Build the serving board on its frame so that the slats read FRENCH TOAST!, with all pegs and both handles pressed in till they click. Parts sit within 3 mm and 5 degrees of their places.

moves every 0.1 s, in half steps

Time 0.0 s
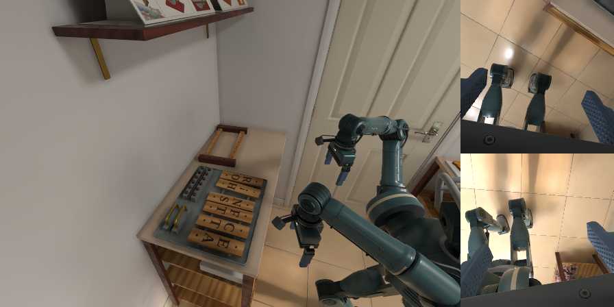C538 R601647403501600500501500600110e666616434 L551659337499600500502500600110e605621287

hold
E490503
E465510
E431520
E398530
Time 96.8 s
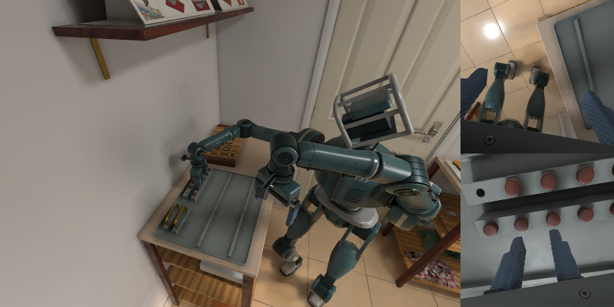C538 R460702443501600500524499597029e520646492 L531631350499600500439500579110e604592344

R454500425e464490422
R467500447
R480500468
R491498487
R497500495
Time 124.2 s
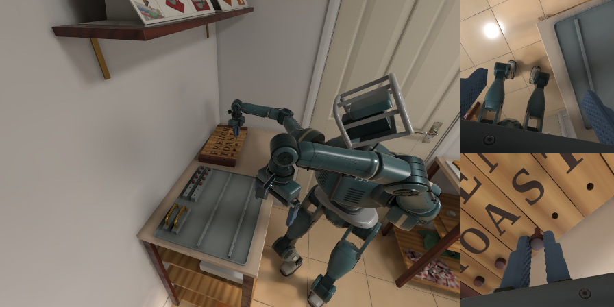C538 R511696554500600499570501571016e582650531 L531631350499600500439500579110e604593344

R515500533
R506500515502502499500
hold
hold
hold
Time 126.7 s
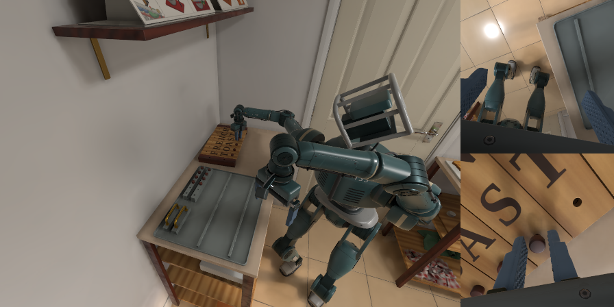C538 R514706559499600501572500570025e585653531 L531631350499600500439500579110e604593344

R500496500
R500484500
R500474500500500500495
R500478500
R500490500499500498500
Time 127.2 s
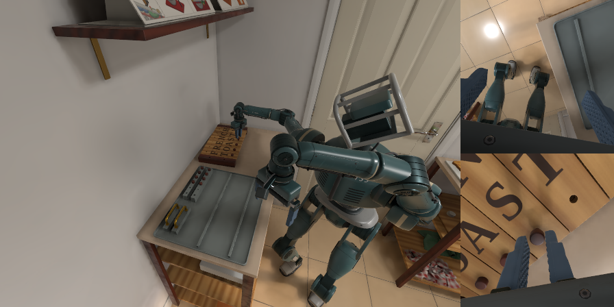C538 R514702559499600500572500569020e585651531 L531631349499600500439500579110e604593344

hold
hold
hold
R500500500500500500487
hold
hold
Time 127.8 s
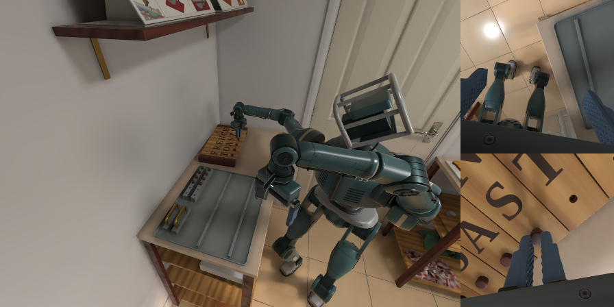C538 R514702559500600500572500570006e584651531 L531631350499600500439500579110e604593344

hold
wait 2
R500506500
R500516500
R500524500
R500528500
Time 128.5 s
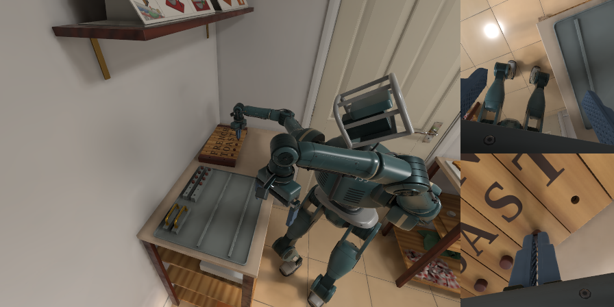C538 R514704558500600500572500570004e584652531 L531631349499600500439500579110e604592344

R501538502e504516498
R501542502e504518498
R501534502e504514498
R501534502
hold
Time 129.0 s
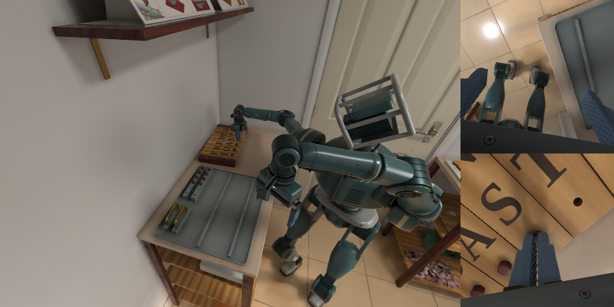C538 R514706558499600501572500570004e584653531 L532631349499600500439499579110e604593344

hold
R501506502
R498482496496498497525
R481472469497496499500
R461472437500490500500e483498498
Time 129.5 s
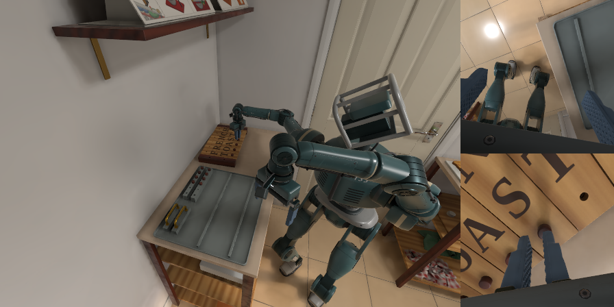C538 R512703554500600499570500571019e583652531 L531631350499600500439500579110e604593344

R448486417503486501500e470502498
R443496412500486500500e464500497
R441500409500486500500e454496495
R440498407500486500500e451496493
R439500405500486500500e444500489
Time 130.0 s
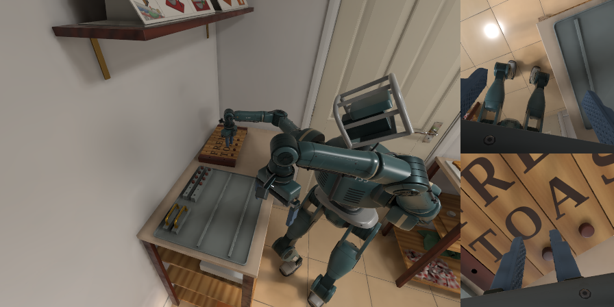C538 R497702531500600500561500579029e573651530 L531631349499600500439500579110e604593344

R440500407498486501500
R441500409498486501500
R442500406500486500500
R442500406500486500500
R440500407500486500500e428496468
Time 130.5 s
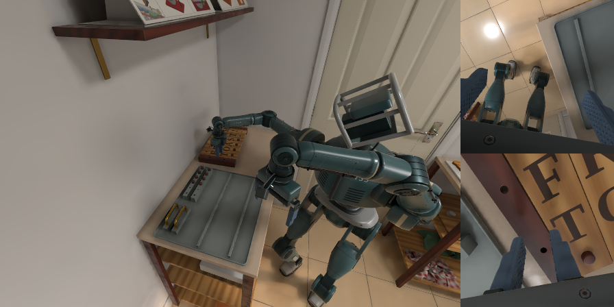C538 R483702509500600500551500586029e557649525 L531631350499600500439500579110e604592344

R442498411498486501500
R441498409498486501500
R443500408500486500500
R443500408501486502500
R441500409501486502500
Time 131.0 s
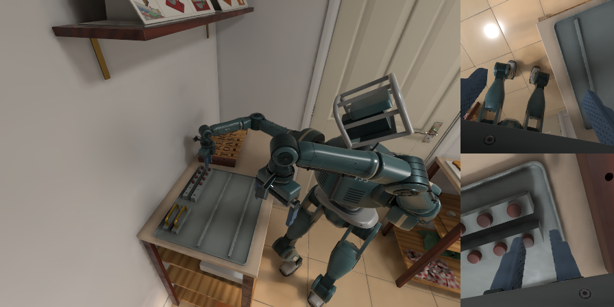C538 R468702485500600500540500592029e538647514 L531631350499600500439500579110e604593344

R441498409500484500500
R442498406500484500500
R444500410498486501500
R450500420498488501500e450490429 Le502500499
R460500435501490502500
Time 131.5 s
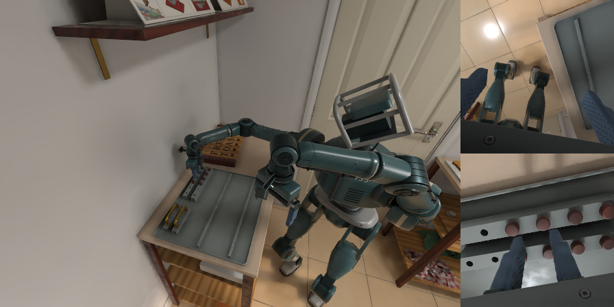C538 R453702460500600500527500596029e521646495 L531631350499600500439500579110e604593344

R471498454501494502500
R483500473500496500500
R492500489
hold
hold
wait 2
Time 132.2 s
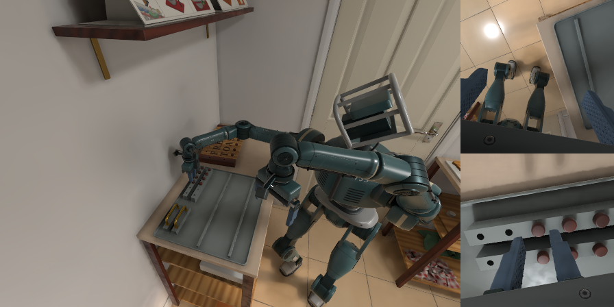C538 R449702455500600500524500597029e517645487 L531631350499600500439500579110e604593344

R499508503
R497518504
R497526504
R498528501
R500524500
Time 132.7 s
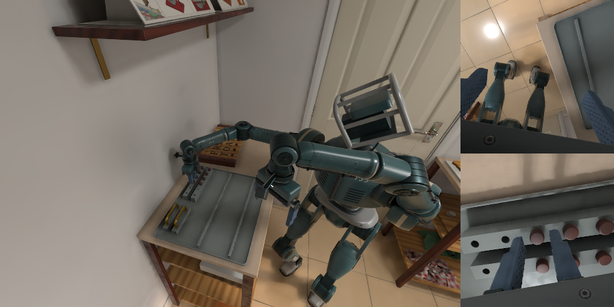C538 R449706456500600500524500597029e517646487 L531631350499600500439500579110e604593344

R500518500
hold
R500502500
hold
R500500500500500500471
hold
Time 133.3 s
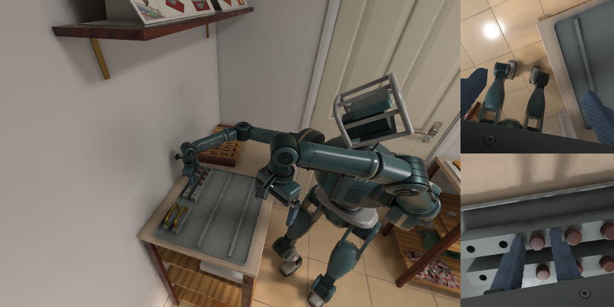C538 R449709455500600500524500597029e517647487 L531631350499600500439500579110e604593344

hold
hold
hold
hold
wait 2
R500478500
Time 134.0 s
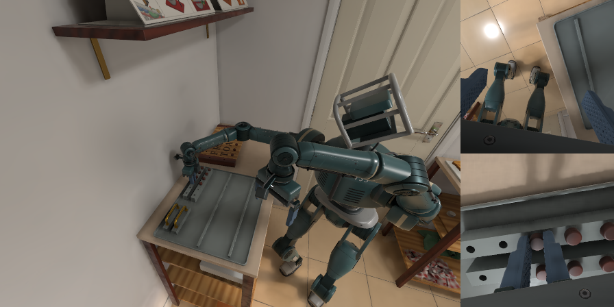C538 R449708456500600500524500597015e517647487 L531631350499600500439500579110e604593344

R500456500
R500446500
R505450504
R518460529500506500500
R534472559498512501500
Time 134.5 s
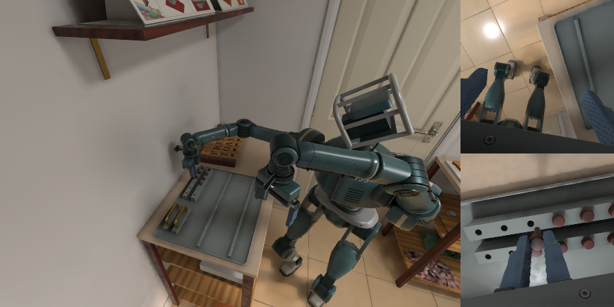C538 R451696459500600500527500596016e518644490 L531631349499600500439500579110e604593344

R547486582500516500500
R552496592500516500500
R556500595500518500500
R558502598500518500500
R557500596499518498500
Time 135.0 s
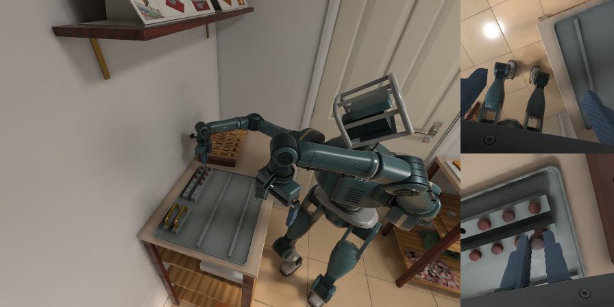C538 R464695481499600500540501592016e534646510 L531631350499600500439500579110e604593344

R555502597501518497500
R555502597501520497500e570516549
R557502596500518500500e569520542
R557500596500518500500e568518538
R558500598500518500500e568516533
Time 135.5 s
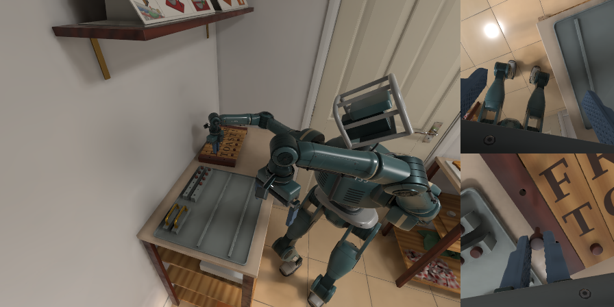C538 R480695509499600500556501583016e552650523 L531631350499600500439500579110e604593344

R556502595500518500500e560514527
R557502596500518500500e558510523
R557500596500520500500e558512519
R558500598502520499500
R557502596502518499500
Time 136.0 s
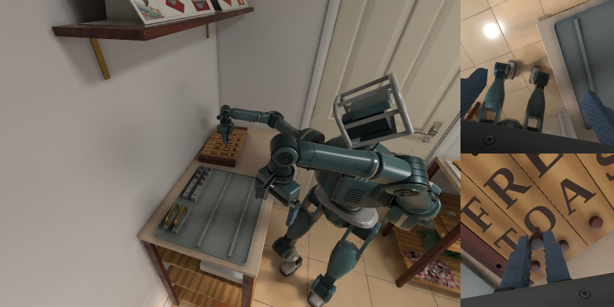C538 R493695531499600500568501573016e568654528 L531631350499600500439500579110e604593344

R557502596499518498500e545480512
R557500596500518500500e541484509
R554500596500518500500e531490506
R557502596500518500500e527500504
R556502595502518499500
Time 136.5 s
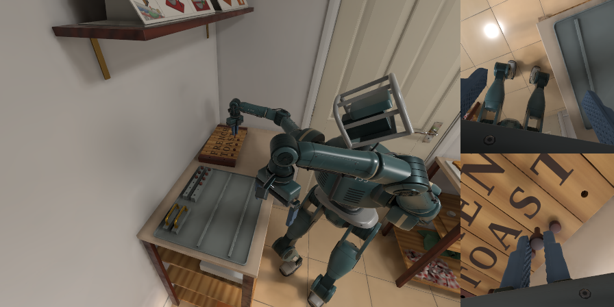C538 R508695557500600499579501561016e578651530 L531631350499600500439500579110e604593344

R550500584502516499500
R540500569500514500500
R529500548500510500500
R516500530502506499500
R508500514
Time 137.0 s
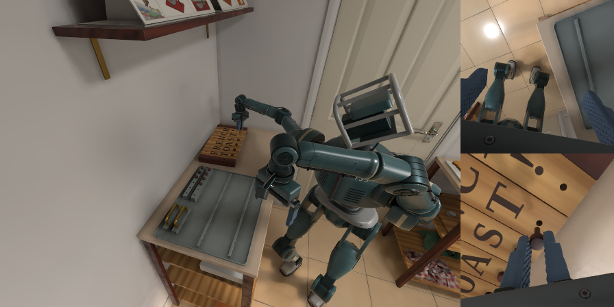C538 R518695573500600500585500552016e579649531 L531631350499600500439500579110e604593344

hold
hold
hold
R502512499
R502522499
R502528499
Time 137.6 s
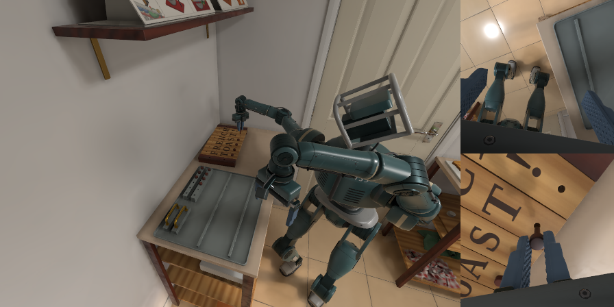C538 R518698573500600500585500552016e579650531 L531631350499600500439500579110e604593344

R499526498e502518499
R499522498
R500516500
R500514500
R500516500
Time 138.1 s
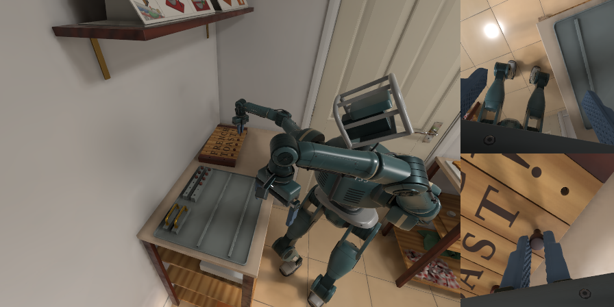C538 R518703573500600500585500552016e580653530 L531631350499600500439500579110e604593344

R498516501
R498518501
hold
R500508500
hold
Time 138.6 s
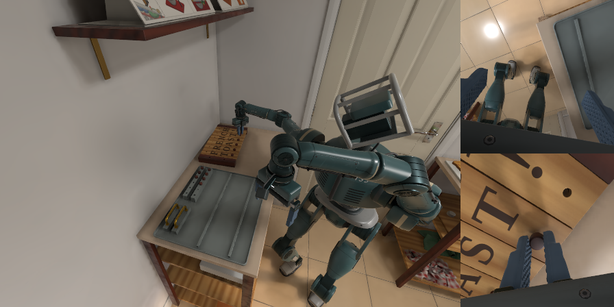C538 R518705573500600500585500552016e579654530 L531631349499600500439500579110e604593344

hold
R500506500500500500510
R500506500500500500509
hold
hold
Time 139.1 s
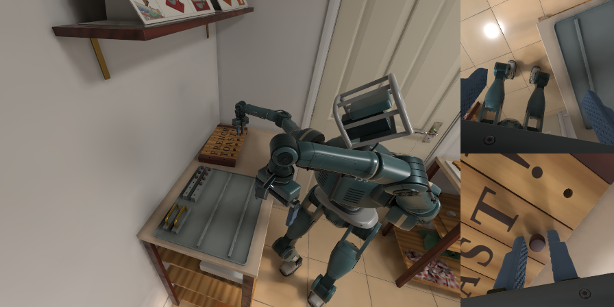C538 R518706573500600500585500552025e580654530 L531631350499600500439500579110e604593344

R500492500
R500478500
R500476500500500500495
R500484500
hold
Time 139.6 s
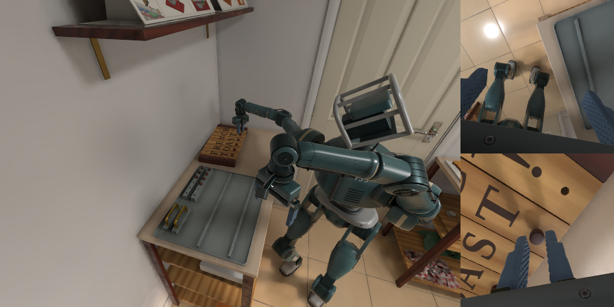C538 R518702573500600500585500552020e580652530 L531631349499600500439500579110e604593344

hold
R500500500500500500487
hold
hold
hold
R500502500
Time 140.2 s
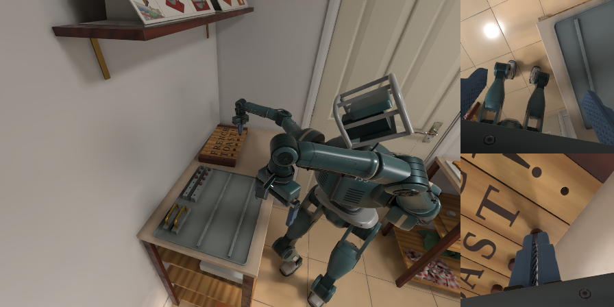C538 R518702573500600500585500552004e580652530 L531631350499600500439500579110e604593344

R500510500
R500522500
R500528500
R500530500
R500536500
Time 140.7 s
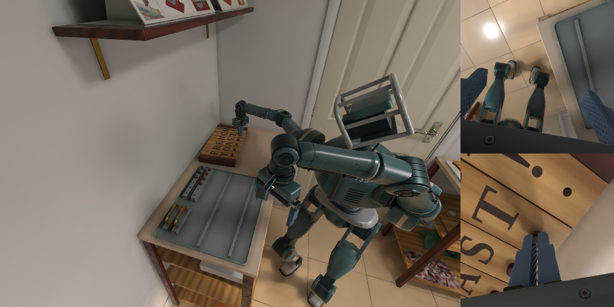C538 R518706573500600501585500552004e580653530 L531631349499600500439500579110e604593344

R500536500
R501534502
hold
hold
hold
R501506502e500506500
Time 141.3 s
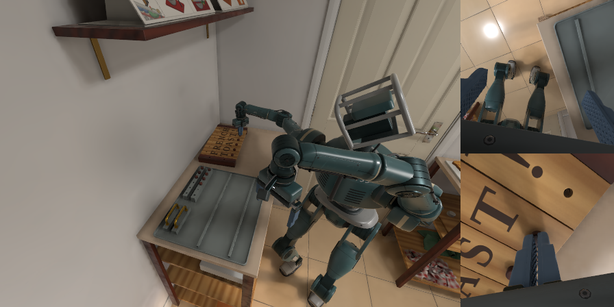C538 R518706573499600501585500552004e580654530 L532631349499600500439499579110e604593344

R497482495496500497525e502496499
R483472468497494499500e504492500
R470472432500488500500e507494501
R458484411500484500500e502506499
R454496407500482500500
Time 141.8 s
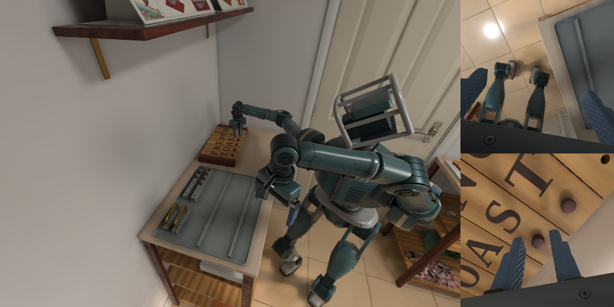C538 R511702559500600500581500559029e581654530 L531631349499600500439500579110e604593344

R451500401500482500500
R451500401500482500500
R451498401498482501500e473504496
R451500401498482501500e463506495
R452500403500482500500e458500493
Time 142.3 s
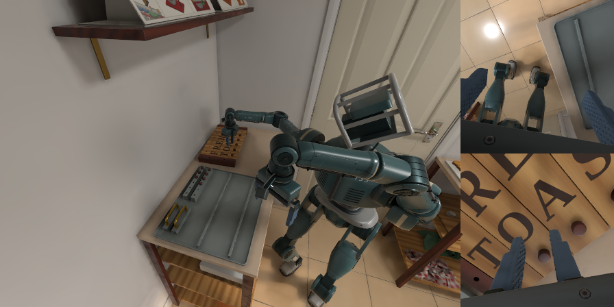C538 R499702533500600500570500572029e575654530 L531631350499600500439500579110e604593344

R451500401500482500500e450494491
R454500402500482500500e446494488
R453498400498482501500e444496485
R452500399498480501500
R450500400500480500500
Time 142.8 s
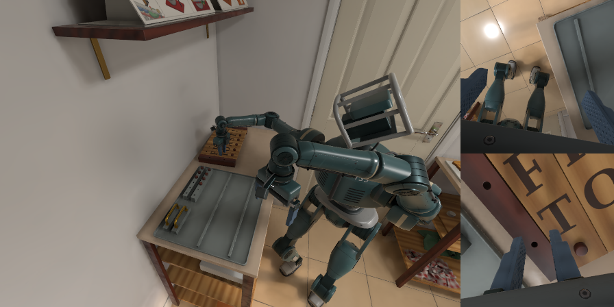C538 R486702507500600500557500582029e561652526 L531631350499600500439500579110e604592344

R452500403500482500500
R451498401500482500500
R454500402498482501500
R452500399498482501500
R450500400500482500500
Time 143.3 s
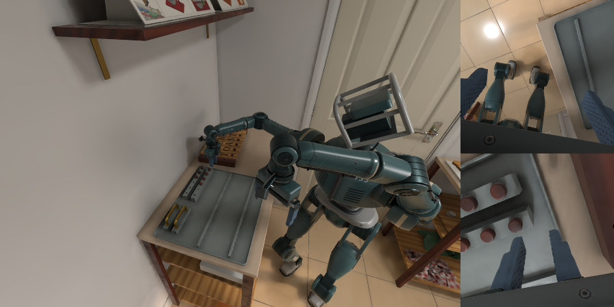C538 R474702482500600500543500590029e543648517 L531631350499600500439500579110e604592344

R451498401500482500500
R453498400500482500500
R455498404498482501500
R459500416499484503500
R465500431501486502500e458488443
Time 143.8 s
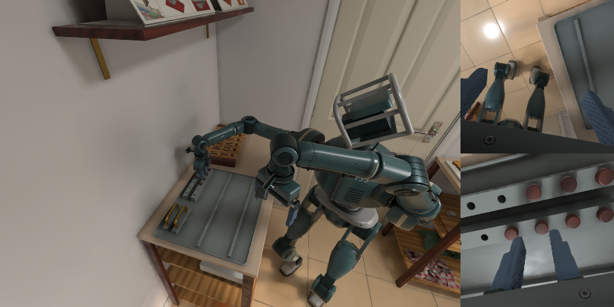C538 R463702458500600500528500596029e526646502 L531631349499600500439500579110e604592344

R475500450500490500500e474488460
R486498469500494500500
R495500487
hold
hold
R500510500498500501500
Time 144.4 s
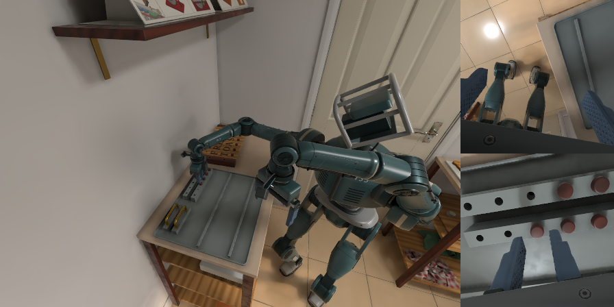C538 R460701452500600500525500597029e521644495 L531631350499600500439500579110e604593344

R499520498
R500526500
R500528500
R500524500
R500518500
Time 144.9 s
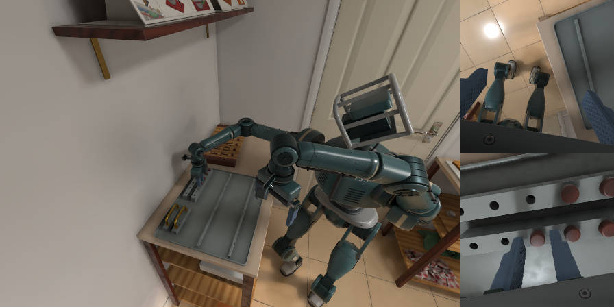C538 R460707452500600499525501597029e521646495 L531631350499600500439500579110e604593344

R500510500
hold
hold
R500500500500500500471
hold
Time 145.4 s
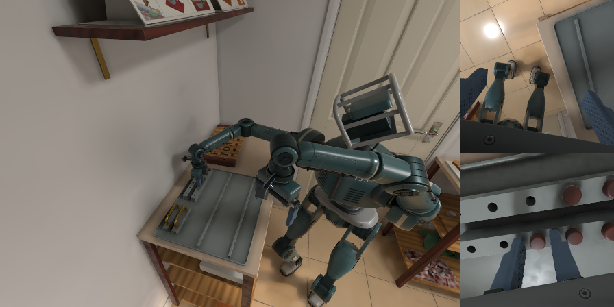C538 R460709452500600499525501597029e521646495 L531631350499600500439500579110e604593344

hold
hold
hold
hold
R500478500
R500456500
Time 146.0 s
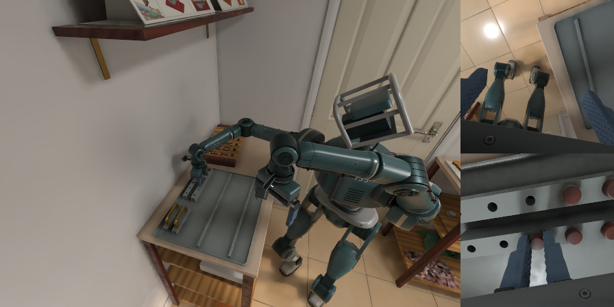C538 R460709452500600500525500597016e521646495 L531631350499600500439500579110e604593344

R500444500
R503446505
R514460531500506500500
R529476562500514500500
R539490588500520500500
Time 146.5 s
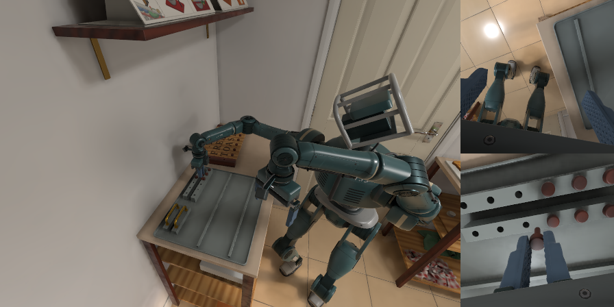C538 R463696458499600500529501596016e525644500 L531631349499600500439500579110e604593344

R545496599500522500500
R547500604499524498500
R547502604499524498500
R547502604502524499500
R547502604502524499500e570522544
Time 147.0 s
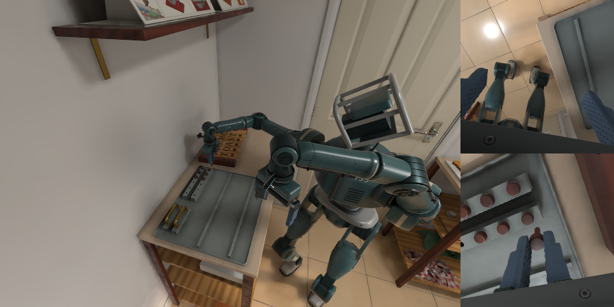C538 R474695484499600499548501588016e542648517 L531631350499600500439500579110e604593344

R546502602500524500500
R546502602499524498500
R548502606501524497500
R547502604502524499500e561520524
R547500604500524500500
